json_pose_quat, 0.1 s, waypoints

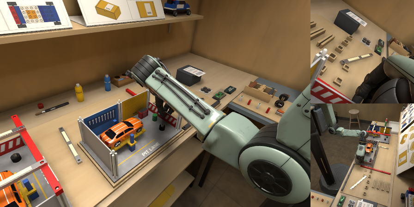R 240 -401 870, -2 -8 -100, -74 -67 7, 5, tips 19 43 149, 30 66 150, 9 67 150, -14 50 72. Base. Camera 326 148 1292, -6 -82 -57, -100 2 8
{"arm": {"position": [0.240, -0.401, 0.870], "rotation": [0.039, 0.913, -0.406, 0.005], "gripper": 0.005, "thumb": [0.019, 0.043, 0.149], "index": [0.030, 0.066, 0.150], "middle": [0.009, 0.067, 0.150], "ring": [-0.014, 0.050, 0.072]}, "base": [0.000, 0.000, 0.000]}

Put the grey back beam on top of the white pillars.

{"arm": {"position": [0.240, -0.401, 0.869], "rotation": [0.038, 0.914, -0.403, 0.009], "gripper": 0.012, "thumb": [0.019, 0.038, 0.149], "index": [0.031, 0.072, 0.150], "middle": [0.009, 0.073, 0.150], "ring": [-0.014, 0.049, 0.074]}}
